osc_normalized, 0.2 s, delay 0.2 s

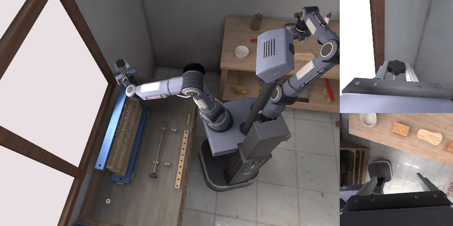R 355 -371 400, 0 0 -100, 0 -100 0, 110. L 366 635 546, 96 25 -7, 25 -97 0, 44. Base. Camera -492 437 1517, 46 0 -89, -19 -98 -9

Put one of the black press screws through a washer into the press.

[0.000, 0.000, 0.000, 0.000, 0.000, 0.000, -1.00, -0.001, 0.001, -0.151, 0.000, 0.000, 0.000, 0.37, 0.000, 0.000, 0.000]
